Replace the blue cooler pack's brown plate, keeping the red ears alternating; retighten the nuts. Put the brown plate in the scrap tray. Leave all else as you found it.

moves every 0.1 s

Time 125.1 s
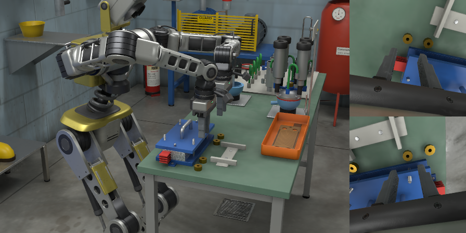C522 R523662610500600500465500406035e463582580 L542662660500600500465500406037e555614730

L500500500500500500500
hold
R500501500 L500501500
R500508500 L500508500
R500518500 L500517500500501500500
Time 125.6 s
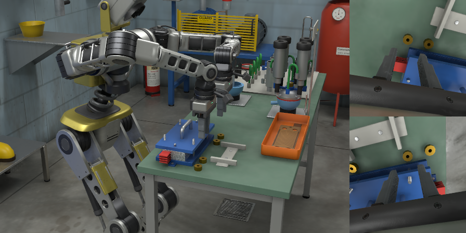C522 R523663610500600500465500406035e463582580 L542663660500600500465500406037e555614730

R500530500500501500500 L500530500500502500500
R500540500 L500540500500502500500
R500539500 L499540500500502500500
R500532500 L499532500
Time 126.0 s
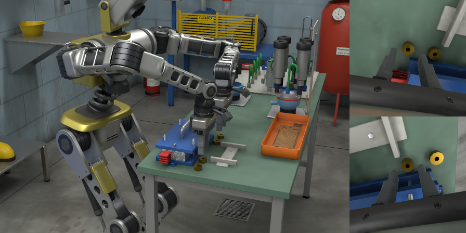C522 R523679610499600500464500407035e467591580 L542679660500600500462500407037e554621731

R499523500500501499500 L500523500
R500516500 L500516500
R500508500500500500500 L500508500
hold
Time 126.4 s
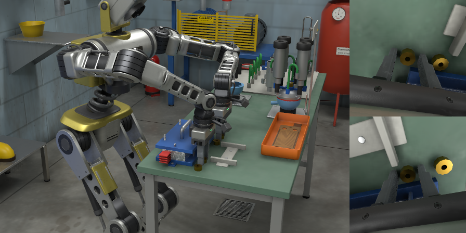C522 R523686610500600500464500407035e468595580 L542686660500600500462500407037e553624730

hold
R500500500500500500465 L500500500500500500462
hold
hold
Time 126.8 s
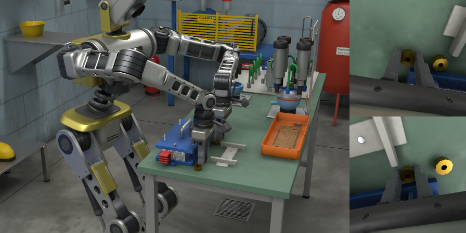C522 R523686610500600500464500407024e468595580 L542686660500600500462500407024e553624730

hold
L500499500
R500495500 L500495500
R500489500 L500489500
R500480500 L500480500
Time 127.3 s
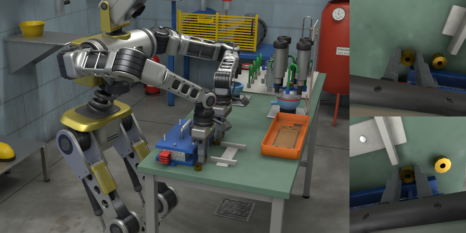C522 R523684610500600500464500407024e468594580 L542684660500600500462500407024e553623731

R500471500 L500471500
R500466500 L500466500
R500465500500498500500e493480500 L500465500500498500500
R500473500500480500500e494487499 L500466500500481500500
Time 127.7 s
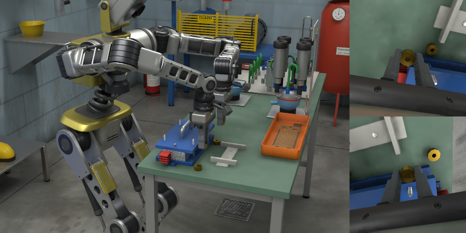C522 R523670610500600500465500406024e464586579 L542670660500600500463500407024e554618731

R500483500500460500500e496498497 L499468500500460500500
R500488500501451500500e496502496 L494475500500450500500
R500488500501449500500 L487482499500449500500e502490495
R500487500500449500500 L479489499500448500500
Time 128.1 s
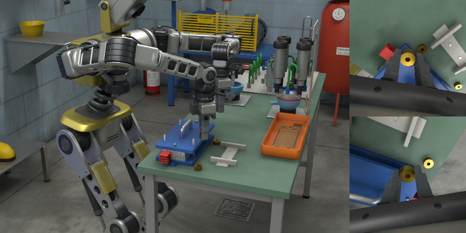C522 R523663610500600500532500405024e462586578 L539658660500600500531500405024e555613729

R500487500500449500500 L473496499500448500500
R499489501500449500500 L470500499500448501500
R498491501500449500500e498500497 L469500499500448501500
R495494503500448500500e498500497 L469500499500448500500
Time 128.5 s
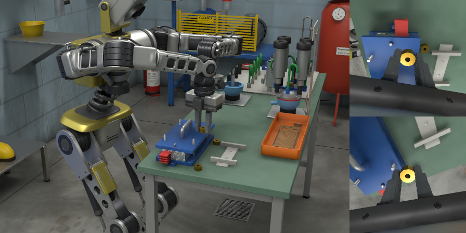C522 R522658610500600500590500456024e461587576 L526657659500600500589500455024e556613724

R491497504500448500500e495502495 L469500499500448500500
R489499505500449500500e494504494 L469501499500448501500
R489500505500450500500e495504495 L469500499500448501500
R490500506501453501500 L471500500500452500500
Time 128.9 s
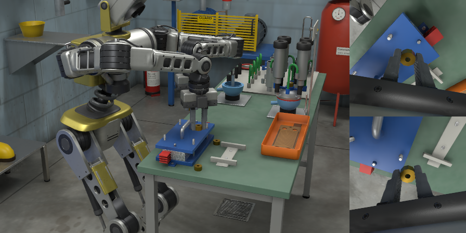C522 R518657612500600500595500532024e459588574 L512657658500600500595500532024e555613715

R491500505501459501500 L475500500500458500500
R494500503500471500500 L482500500500470501500
R496500502500482500500 L489500500500481501500
R498500501500491500500 L495500500500490500500
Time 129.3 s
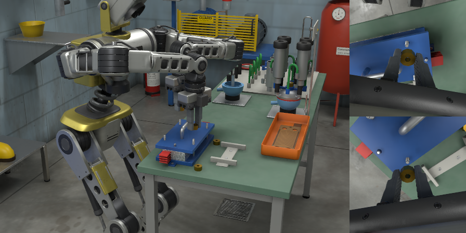C522 R515657614500600500570500572024e457590572 L504657658500600500570500572024e555614708

hold
R500500500
R500500500500500500500
hold
R500501500 L500501499
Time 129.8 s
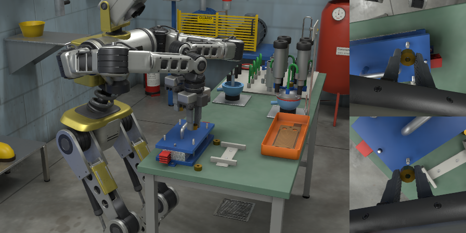C522 R515657614500600500568500574024e457590572 L503657658500600500568500574024e555614707

R500508500 L500507500
R500516500 L500515500
R500519501 L500519500
R500518501 L500519500
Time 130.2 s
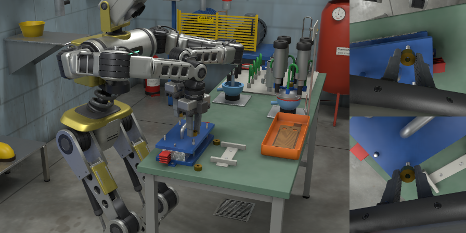C522 R515664614500600500568500573024e458593572 L503664658500600501568500574024e554617708

R500515500 L500515500
R500511500 L500511500
R500506500 L500506500
R500502500 L500502500
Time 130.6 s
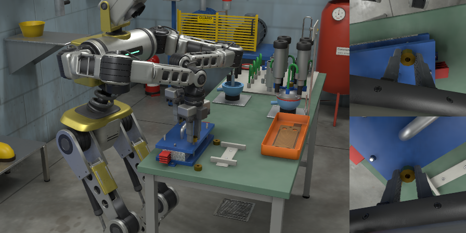C522 R515668614500600500568500573024e459595572 L503668658500600500568500574024e554620709

hold
hold
R500504500 L500504500
R500508500500504500500 L500508500500504500500
R500506500500523500500e502498502 L500506500500523500500
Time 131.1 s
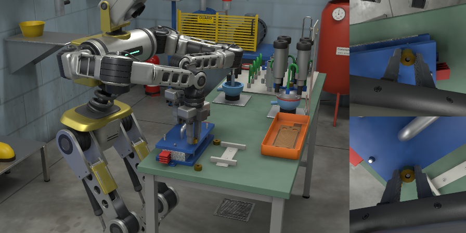C522 R515670614500600500570500572024e459596572 L503670658500600501569499572024e554621709

R500502500500543500500e501493502 L500502500499543500500
R500501500500551500500 L500501500500552500500
R500501500500553500500 L500501499500553500500
R501502500500554500500 L500501499500553500500
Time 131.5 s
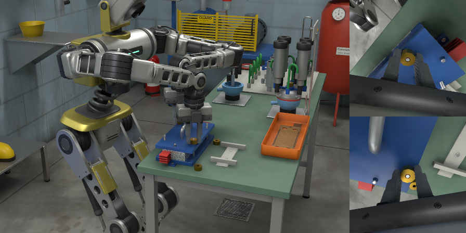C522 R515670614500600500600500508024e460594573 L503670658500600500600500508024e554619709

R501502500500554500500 L500501499500554500500
R501501500500553500500 L500501499500554501500
R501501500500553500500e502493503 L500501499500554500500e501492499
R501501499500554500500 L500501499500553500500
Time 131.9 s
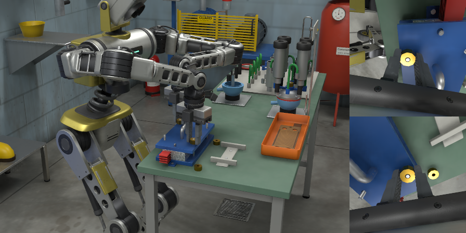C522 R515670614500600500574500433024e460592573 L503670658500600500574500433024e555616709

R501501499500554501500 L500501499500553500500
R501501499500553501500 L500501499500554500500
R501501499500553500500 L500501500500554500500
R501501499499554500500e502492504 L500501500500554500500
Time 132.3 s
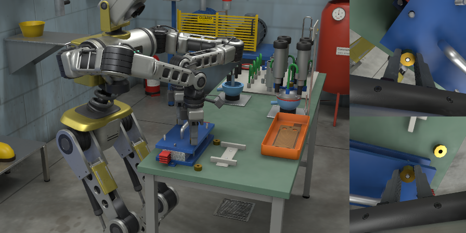C522 R515670614500600500501500400024e460590574 L503670658500600500502500400024e555614709

R501501499499554501500 L500501500501554500500
R500501499500553500500 L500501500500553500500
R500501498500553500500 L500501500500553500500
R500501498499554501500e502490505 L500501500501554500500e500492497
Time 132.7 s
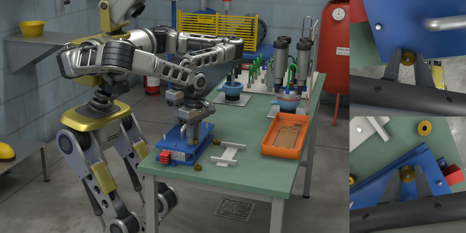C522 R515670614500600500428500431024e461587575 L503670658500600500428500431024e555612709

R500501498499554500500 L500500500500554500500
R500500499500554500500 L500500500500553500500
R500500499500554501500 L500500500500553499500
R500500499499553501500 L500500500500553500500
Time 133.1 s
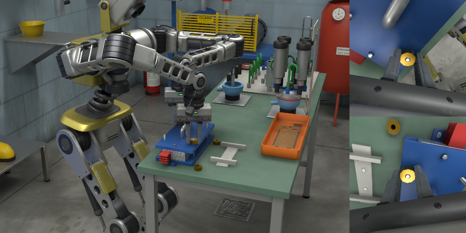C522 R515671614500600500400500506024e461583578 L503671658500600500400500505024e555610708

R500500499499550501500 L500500500500550500500
R500500499500531501500 L500500500500531499500
R500500499500510500500
L500500500500502500500
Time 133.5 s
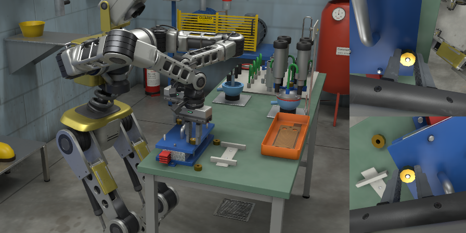C522 R515671614500600500414500551024e462581579 L503671658500600500414500550024e555609708

hold
hold
R500500499500475501510e500502499 L500500500500475500510
R500500499500450500509 L500500500500450500509
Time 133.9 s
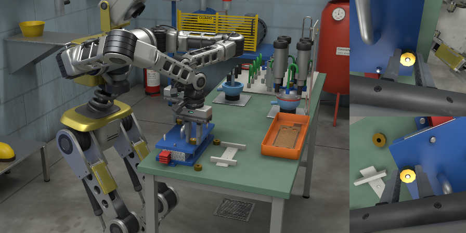C522 R515671614500600500407500538034e462581579 L503671658500600500407500537024e555609708

R500500500500442500500 L500500500500442500500e499502499
R499500500500442500500 L500500500500441500500
R500500500500441500500 L500500500500441500500
R500500501500441500500 L500500500500441500500
